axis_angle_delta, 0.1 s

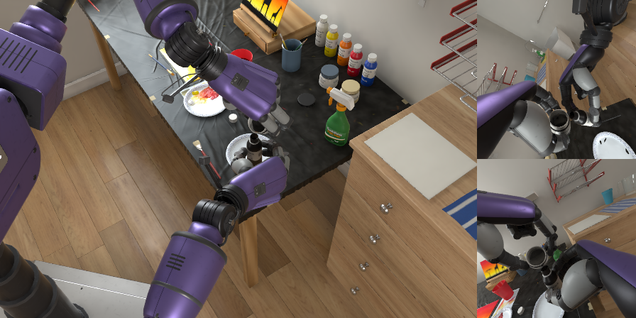R 668 463 203, -33 82 -47, 93 38 0, 39, tips 26 49 217, 41 113 219, 11 114 219, -17 75 98, -39 73 89. L 682 506 296, 17 39 -91, -92 39 -1, 63, tips 26 -37 218, 41 -125 219, 10 -125 219, -17 -74 98, -39 -73 89. Camera 865 -407 1339, -17 58 -80, 97 22 -5

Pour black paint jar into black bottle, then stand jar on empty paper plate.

right position: 0.0 0.0 0.0; gripper: 2.4; thumb: 0.2 2.2 -0.5; index: -0.2 -1.3 -0.4; middle: -0.1 -1.1 -0.4; ring: -0.1 0.0 0.0; little: 0.1 0.0 0.0
left position: 0.0 0.0 0.0; gripper: 4.8; thumb: 0.1 -2.2 -0.4; index: -0.1 1.1 -0.2; middle: 0.0 1.0 -0.3; ring: 0.0 0.0 0.0; little: 0.1 0.1 0.0
